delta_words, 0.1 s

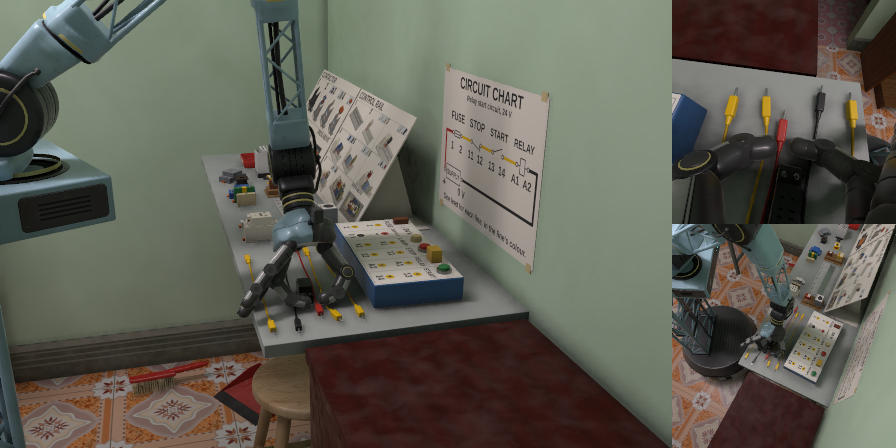R -39 556 1125, 17 79 -59, -95 -3 -31, 13, tips 0 -20 158, 30 125 157, 0 17 160, -30 122 159. Camera 565, 0 34 94, 100 0 0

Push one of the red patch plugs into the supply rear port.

R right 0 close 7t500503500i500500500m500495500r500502498
